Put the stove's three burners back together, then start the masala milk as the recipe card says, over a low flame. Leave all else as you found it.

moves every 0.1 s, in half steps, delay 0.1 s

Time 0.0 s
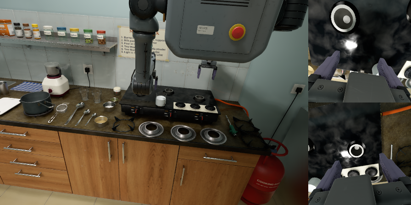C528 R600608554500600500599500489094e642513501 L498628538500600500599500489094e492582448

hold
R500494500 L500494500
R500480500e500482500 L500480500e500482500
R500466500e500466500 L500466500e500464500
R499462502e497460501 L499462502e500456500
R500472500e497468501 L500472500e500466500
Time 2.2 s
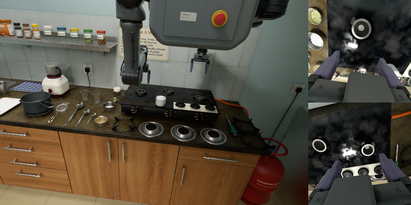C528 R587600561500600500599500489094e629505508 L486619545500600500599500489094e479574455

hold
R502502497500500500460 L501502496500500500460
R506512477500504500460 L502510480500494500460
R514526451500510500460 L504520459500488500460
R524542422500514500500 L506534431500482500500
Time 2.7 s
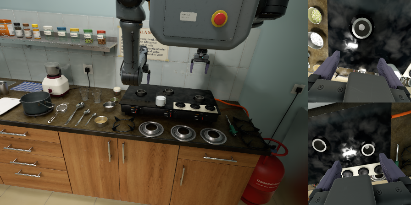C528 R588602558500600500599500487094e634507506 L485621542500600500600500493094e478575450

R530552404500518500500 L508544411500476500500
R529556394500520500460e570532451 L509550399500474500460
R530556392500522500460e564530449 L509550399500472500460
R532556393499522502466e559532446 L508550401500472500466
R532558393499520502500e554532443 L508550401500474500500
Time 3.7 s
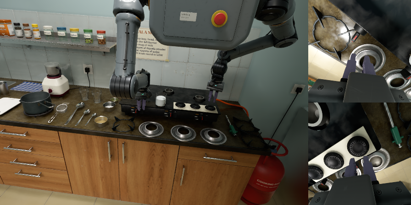C528 R604631504500600500588500453020e662523479 L490647492500600500592500538020e477568407

R531562395500520500500e529520440 L506552417500476500500
R530564397500520500500e525518442 L507540434500482500500
R529564398500520500500e521520442 L503526456500488500500
R529564401499520502500 L500514478
R527560407502518501500e515524433
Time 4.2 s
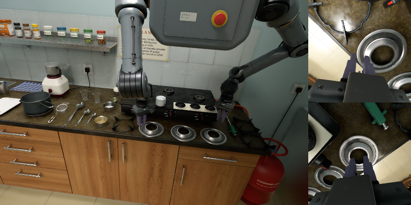C528 R612648475501600500577499437020e669529462 L491659472500600500583500555020e487560394

R523548428502514501500e510520444
R516532448500510500500
R508516478
R502504494
hold
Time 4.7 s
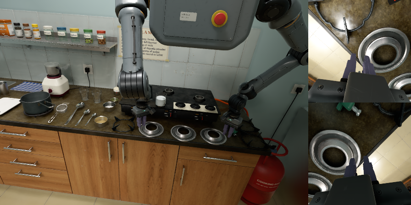C528 R617660458500600500569500428020e671534451 L491660472500600500583500556020e487560394

hold
hold
Re503506478
Re503512456
R499500497e504514449
Re501514452
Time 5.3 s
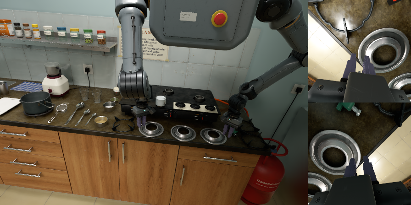C528 R617659458500600500569500428020e672536443 L491660472500600500583500556020e487560394

Re498514453
Re497514452
Re494514452
Re493514454
Re491514453
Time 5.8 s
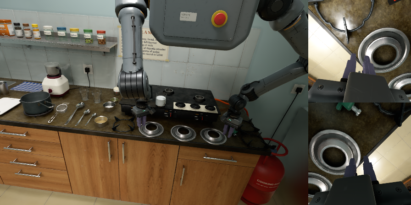C528 R617659458500600500570500428020e671539433 L491660472500600500583500556020e487560394

Re487516452
Re485516451
Re482516451
Re479518449
Re475518449
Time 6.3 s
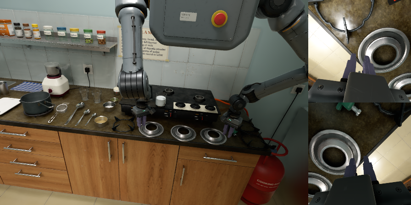C528 R617659458500600500570500428020e666544417 L491660472500600500583500556020e487560394

Re469520447
Re464520446
R497502501e460520446
Re455522445
R500500500e450522446
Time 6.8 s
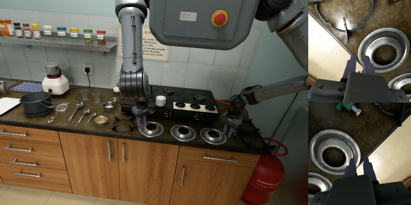C528 R617660458500600500570500428020e656550402 L491660472500600500583500556020e487560394

Re444520447
Re438520450
Re434520455
R499500502e430520457
Re427518462
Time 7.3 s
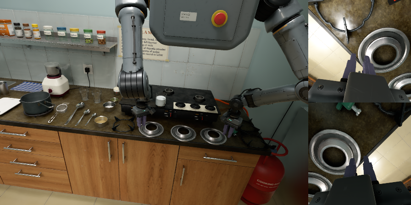C528 R617660458500600500570500428020e643554391 L491660472500600500583500556020e487560394

Re425516468
Re438512477
hold
hold
hold
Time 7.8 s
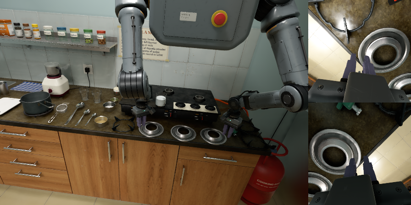C528 R617660458500600500570500428020e626558384 L491660472500600500583500556020e487560394

hold
R500504500 L500504500
R502522501 L500522500
R502540504 L501540503
R501550506 L501548503500498500500e501514523
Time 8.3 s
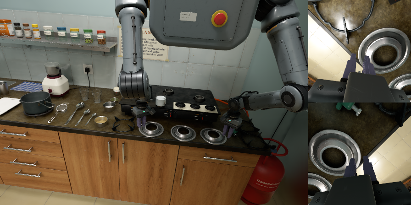C528 R617663458500600500570500428020e627559386 L491663472500600500583500556020e488561396

R502550504 L501548503e487514523
R500540500 L497538501
R500526500 L500526500
R500512500
R500508500500502500500
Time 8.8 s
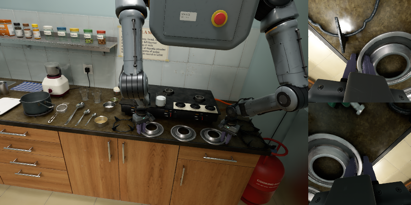C528 R618672459500600500570500428020e628561390 L491673472500600500583500556019e487564400

L500508500
hold
R500508500500500500480 L500508500499500502481
hold
hold
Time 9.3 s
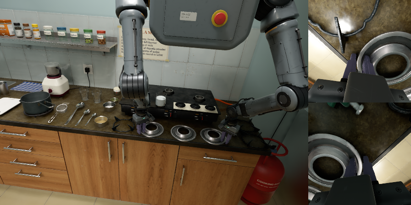C528 R618672459499600501569501428020e628561390 L491672472500600500583500556019e487564400

hold
hold
hold
hold
hold
R500482500 L498480499
